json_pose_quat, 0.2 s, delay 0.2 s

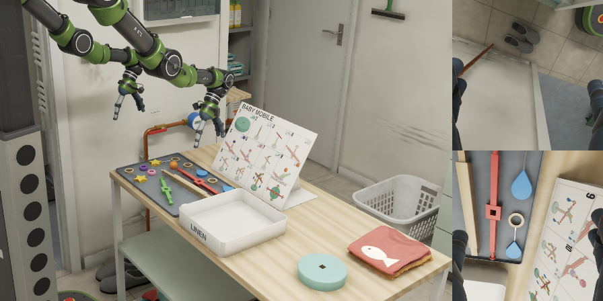R 600 -222 164, 0 0 -100, 100 0 0, 126, tips 0 -75 146, 12 74 147, -12 74 147. L 600 220 165, 0 0 -100, -100 0 0, 126, tips 0 75 145, 12 -74 147, -12 -74 147. Base. Camera -910 -1428 964, 74 55 -40, 61 -79 3
{"right": {"position": [0.600, -0.222, 0.164], "rotation": [0.001, -0.707, -0.707, 0.001], "gripper": 0.126, "thumb": [0.000, -0.075, 0.146], "index": [0.012, 0.074, 0.147], "middle": [-0.012, 0.074, 0.147]}, "left": {"position": [0.600, 0.220, 0.165], "rotation": [0.000, 0.707, -0.707, -0.001], "gripper": 0.126, "thumb": [0.000, 0.075, 0.145], "index": [0.012, -0.074, 0.147], "middle": [-0.012, -0.074, 0.147]}, "base": [0.000, 0.000, 0.000]}

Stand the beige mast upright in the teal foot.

{"right": {"position": [0.574, -0.216, 0.133], "rotation": [0.001, -0.723, -0.691, 0.002], "gripper": 0.107, "thumb": [0.000, -0.063, 0.146], "index": [0.012, 0.062, 0.147], "middle": [-0.012, 0.062, 0.147]}, "left": {"position": [0.600, 0.221, 0.164], "rotation": [0.001, 0.707, -0.707, -0.001], "gripper": 0.107, "thumb": [0.000, 0.062, 0.146], "index": [0.012, -0.062, 0.147], "middle": [-0.012, -0.062, 0.147]}}
